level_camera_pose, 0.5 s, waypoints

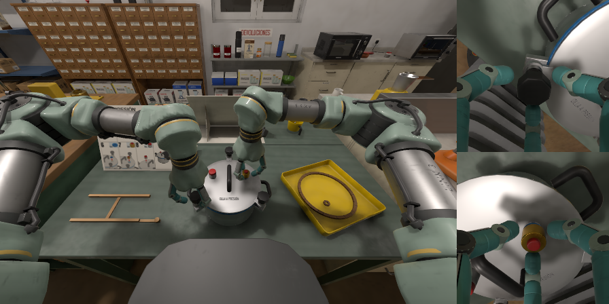R 60 404 339, 0 100 -1, 36 -1 -93, 34, tips 0 -25 147, 22 13 146, -21 12 147. L -97 399 241, 0 100 0, 21 0 98, 46, tips 0 31 146, 27 -15 147, -27 -15 147. Base. Head 0 42. Camera 564, 0 68 74, 100 0 0
R515601335500600499536499407034t500500500i500500500m500500500 L476600310500600500521500598046t500500500i500500500m500500500 B500500500 E500500

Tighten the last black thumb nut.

Rt500501499m501500500 L476600310500600500425500566046
